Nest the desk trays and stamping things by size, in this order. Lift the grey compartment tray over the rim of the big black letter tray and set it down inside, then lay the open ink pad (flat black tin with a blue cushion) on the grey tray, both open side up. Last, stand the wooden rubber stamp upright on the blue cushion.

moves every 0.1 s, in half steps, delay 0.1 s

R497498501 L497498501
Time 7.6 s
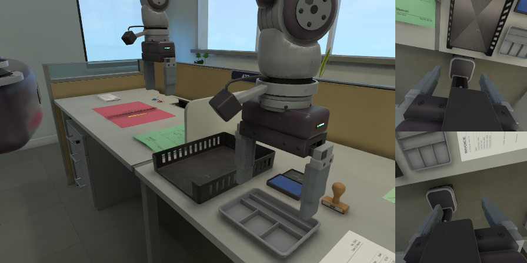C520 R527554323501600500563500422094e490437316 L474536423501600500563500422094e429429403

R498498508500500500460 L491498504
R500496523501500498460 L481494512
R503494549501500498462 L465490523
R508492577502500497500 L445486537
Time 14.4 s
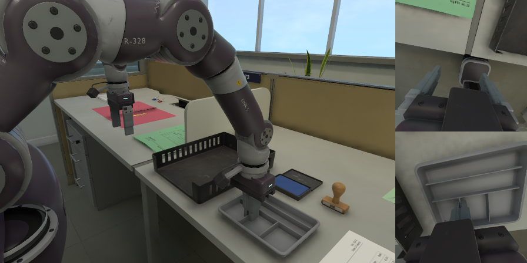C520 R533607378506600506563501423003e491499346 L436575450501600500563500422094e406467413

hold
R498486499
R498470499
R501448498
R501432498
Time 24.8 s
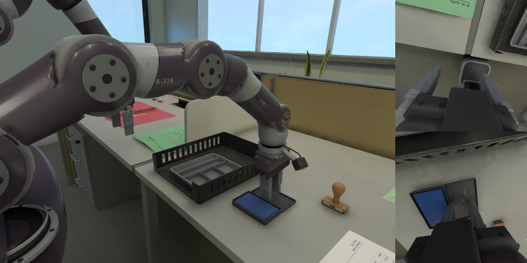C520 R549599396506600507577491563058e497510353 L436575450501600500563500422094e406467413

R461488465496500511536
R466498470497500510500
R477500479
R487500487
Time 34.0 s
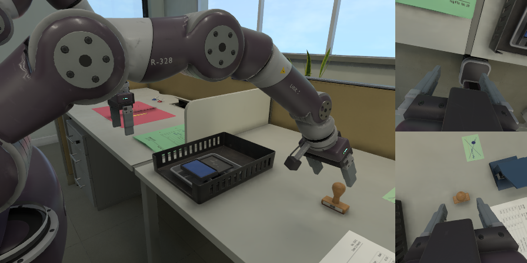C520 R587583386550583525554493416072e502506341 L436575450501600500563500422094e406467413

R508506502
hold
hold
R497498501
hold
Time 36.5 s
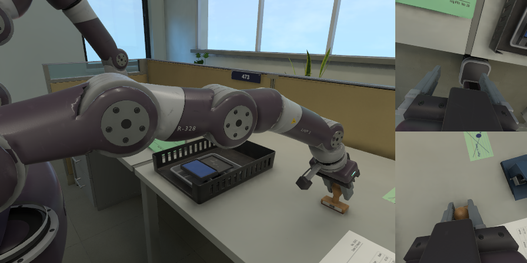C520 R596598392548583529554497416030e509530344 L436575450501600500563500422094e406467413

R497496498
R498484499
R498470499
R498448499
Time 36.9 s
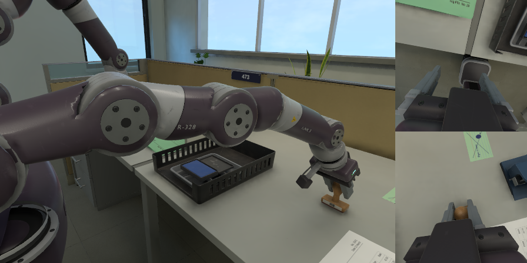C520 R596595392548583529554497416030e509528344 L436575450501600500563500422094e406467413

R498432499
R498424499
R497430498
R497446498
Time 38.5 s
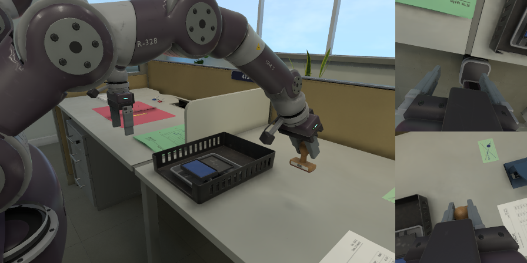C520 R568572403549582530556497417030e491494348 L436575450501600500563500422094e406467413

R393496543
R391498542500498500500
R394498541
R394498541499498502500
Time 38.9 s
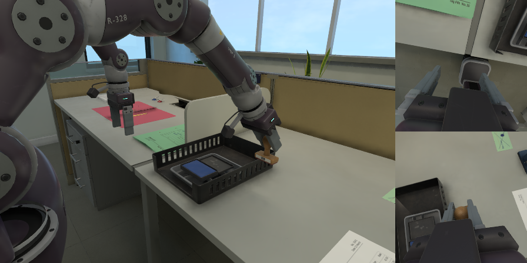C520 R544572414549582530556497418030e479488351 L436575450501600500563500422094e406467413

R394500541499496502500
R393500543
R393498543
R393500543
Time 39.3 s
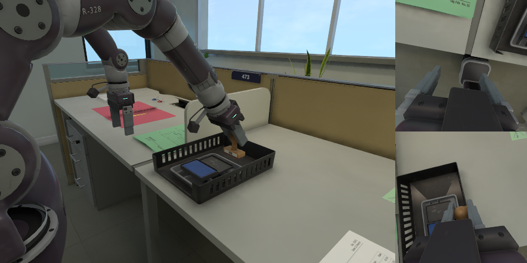C520 R524572422548582531558497418030e467487354 L436575450501600500563500422094e406467413

R396512540500498500500
R405526538
R431550526
R460566513
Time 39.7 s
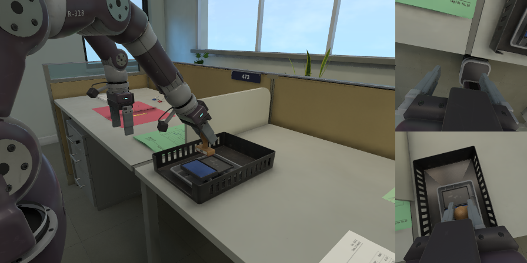C520 R505578430548582531558496419030e458491359 L436575450501600500563500422094e406467413

R483562506502498501500
R495546501
R499530497
R500518496
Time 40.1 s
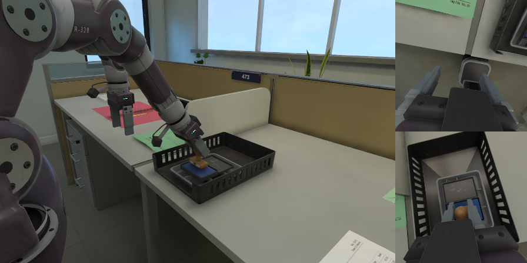C520 R503589431547582531559497419030e458498361 L436575450501600500563500422094e406467413

R501506498
hold
hold
R499500497
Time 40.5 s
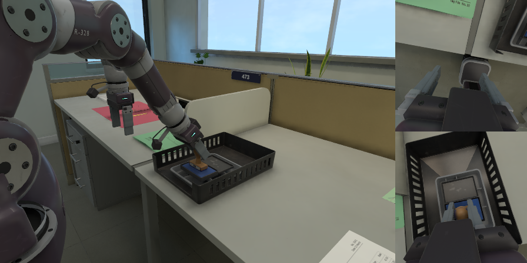C520 R503589431548582532559497419030e458499361 L436575450501600500563500422094e406467413

R499498497499500502532
hold
hold
hold
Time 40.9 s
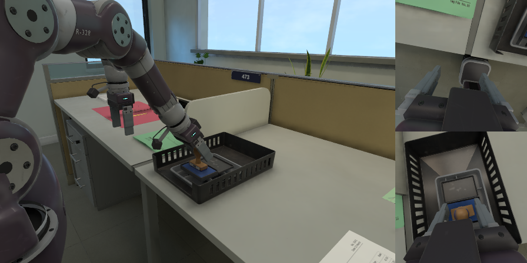C520 R503589431547583531559497419062e458498362 L436575450501600500563500422094e406467413

R499494497
R496482495
R492464490502500501532
R486438485
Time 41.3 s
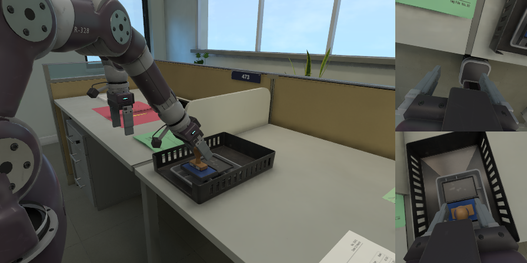C520 R503586430547583532559497419073e457495360 L436575450501600500563500422094e406467413

R479418476
R474412458
R471416440498500499500
R472430427
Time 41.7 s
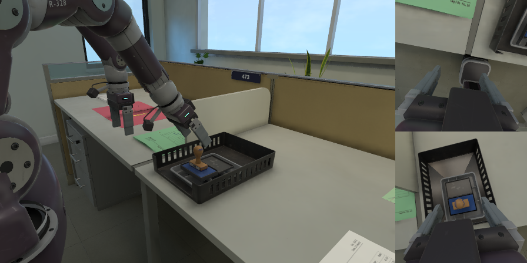C520 R497569423547582532559498420094e453482349 L436575450501600500563499422094e406467413

R474446426
R480464439
R488478458
R495490478
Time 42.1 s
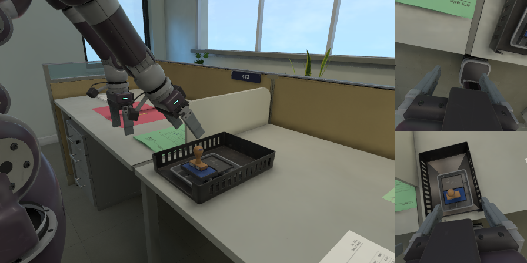C520 R493560411547582532559498420094e448474337 L436575450501600500563500422094e406467413

hold
hold
hold
hold
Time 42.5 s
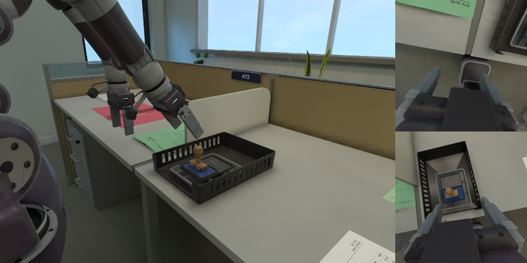C520 R493560410547582532559497419094e448474337 L436575450501600500563500422094e406467413

hold
hold
R500498496
hold
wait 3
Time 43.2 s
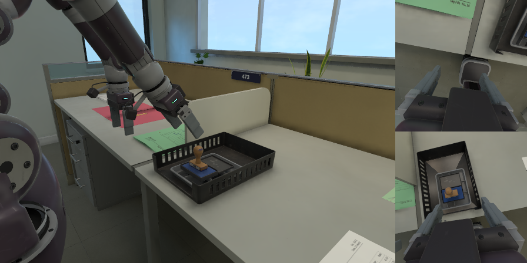C520 R493560409547582532559497419094e448474337 L436575450501600500563500422094e406467413

hold
hold
hold
hold
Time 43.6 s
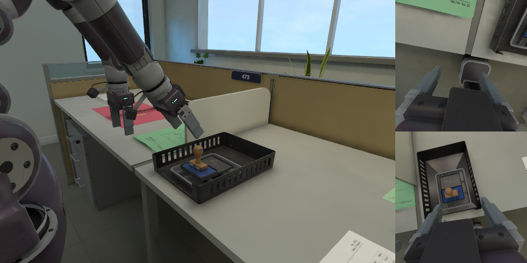C520 R493560409547582531559497419094e448474337 L436575450501600500563500422094e406467413

hold
hold
hold
hold
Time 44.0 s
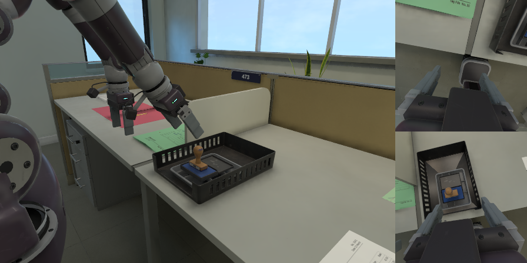C520 R493560409547582532559497419094e448474337 L436575450501600500563500422094e406467413

done
